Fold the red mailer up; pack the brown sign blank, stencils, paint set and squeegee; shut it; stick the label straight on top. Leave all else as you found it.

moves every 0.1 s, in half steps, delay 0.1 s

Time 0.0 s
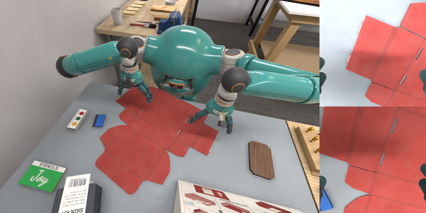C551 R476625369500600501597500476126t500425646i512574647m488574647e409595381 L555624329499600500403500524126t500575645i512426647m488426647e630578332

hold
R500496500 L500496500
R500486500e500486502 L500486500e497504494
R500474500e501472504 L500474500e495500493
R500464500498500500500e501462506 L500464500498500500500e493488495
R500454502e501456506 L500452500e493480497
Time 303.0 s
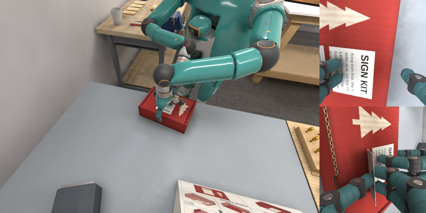C551 R520628374468568433471426439000t500493646i512507646m488507646e490590470 L510632352505599515457516411082t500548646i512449646m488450646e580561350

Li500506502
Li500507502m500505501
Rt500506497i500496498m500495498
R500494498t500502499i500499499m500498499 L502526500i500507502m500505501
R500492498t500499500i500501500m500501500 L502528500i500508502m500505501
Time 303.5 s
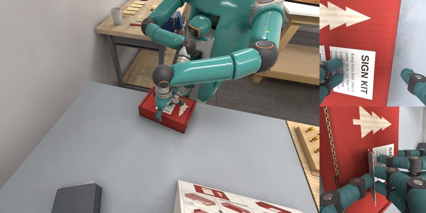C551 R520628375468568433471426439000t500493646i512507646m488507646e490590470 L510632352506599516457517411081t500548646i512450646m488451646e580561350

R499492496t500498500i500502500m500502500 L502530500m500506501
R500492498t500500499i500501500m500501500 Li500509502
R502492502504500497500t500500499i500502500m500502500 L502532500
R503488508508500497500t500495499i500507500m500507500 Lm500507501
R506484509508500497500t500493498 Li500510502
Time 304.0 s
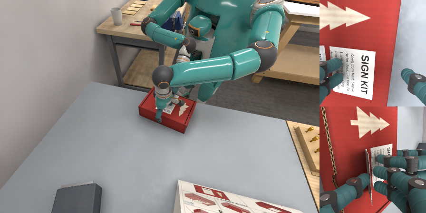C551 R520627375469569435470428438004t500487647i512509646m488509646e490590469 L510632352506598517457518412081t500549646i512450646m488451646e579561350

R506480511508500497500
R508480513508498497500t500499497 Li500513502m500509502
R509480515510498496500t500503496 Li500515502
R509480515509500494500t500506496 Li500518502m500514502
R508480513509500494500t500508496m500501501 L503528491i500522501m500517501
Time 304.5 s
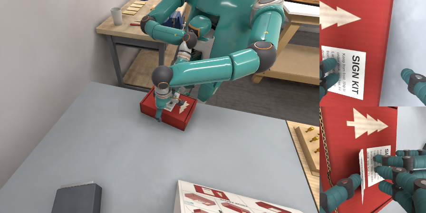C551 R521624377471574440468433433023t500475647i512515646m488515646e489587468 L510632353506598518457519412088t500548646i512443646m488444646e579562350

R508480513509500494500t500510496 L503530491i500524501m500520501
R508478513510500496500t500512496 Li500526501m500521501
R508480511t500513496 L505532491i500527500m500522500
Rt500514495 Li500527500m500523500
Rt500515495 Li500528500m500524500
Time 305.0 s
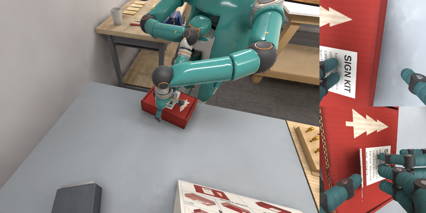C551 R522622379473579444466438429022t500477647i512515646m488516647e489586467 L510632353506598519457520412086t500549646i512445646m488446646e580562350

R505486503502500498500t500515494 Li500529499m500524499
Li500530499m500525499
Rt500498501 L502536488i500527499m500522499
R491502506t500493504 L500528486488502502500i500526499
R484492525504504497500t500492504 L498508490488506500500i500526499
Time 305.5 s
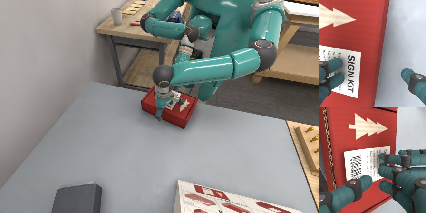C551 R523620381474579445466439429009t500489642i512515646m488516647e489585467 L510632354506598519457519412080t500549646i512451646m488453646e579562350

R481484544504506497500 L497492492488508500500i500526499
R480480552504508499500e474490527 L498482498m500513500
R473480547510506496500e474482527 L506472511491502506500t500494500i500503500m500501501
R459478533517502491500 L517464532491500506500t500498500i500492501m500495501
R445478523522500488500 L523472543491500506500t500491500i500488502m500492501
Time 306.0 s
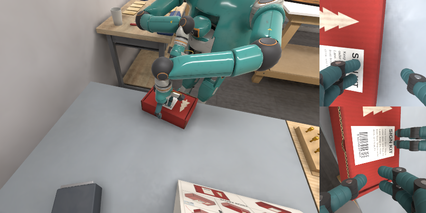C551 R516615392474583451461444427015t500483645i512515646m488516647e483583473 L510626355506599512453514413058t500547646i512474645m488470646e580559349

R438480518524500486500 L520492537492500503500i500490501
R434478519522500486500 L517502530492500503500
R429476524519500491500 L515504528492500503500m500498500
R424474529515500493500 L517504530492500503500
R420474530513500494500 L517504530492500503500
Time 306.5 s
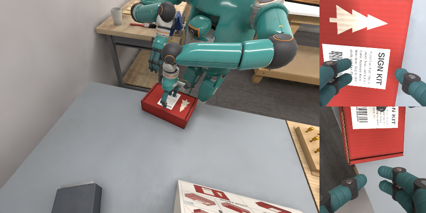C551 R496608400483594469456465418015t500483645i512515646m488516647e475574482 L516624366502600503452504412060t500539646i512463647m488463647e587554346

R435480523509500494500 L512508522494500503500
R467490512 L506516511
L502522502
L500524500
L500518500
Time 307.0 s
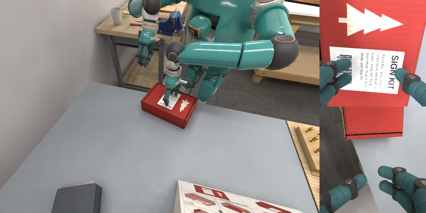C551 R488605403486595473455469416015t500483645i512515646m488516647e472571485 L518628368500600501453501412060t500539646i512462647m488463647e588556346

L500510500
hold
hold
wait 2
R500504498
Lt500499500
